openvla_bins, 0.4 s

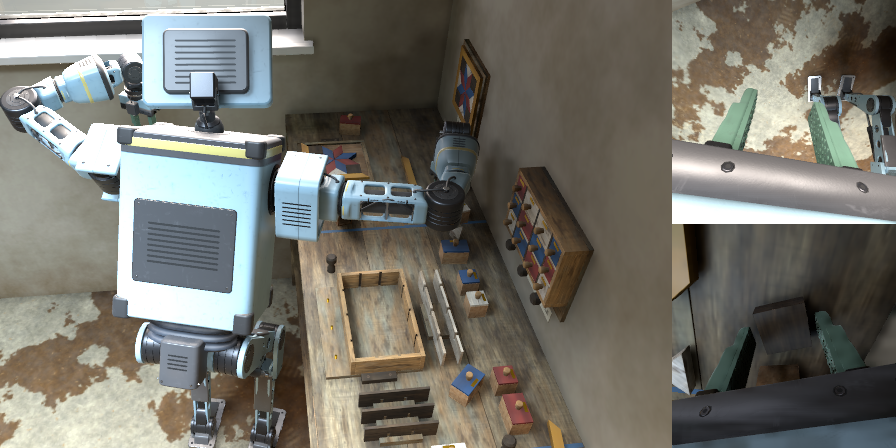R 328 -95 1871, -2 74 68, 87 -32 37, 57. L -584 -290 1922, -2 74 67, 92 28 -29, 49. Base. Camera 1211, 2 -74 -68

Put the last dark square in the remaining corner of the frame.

128 128 128 128 128 128 87 128 128 128 128 128 128 115 128 128 128
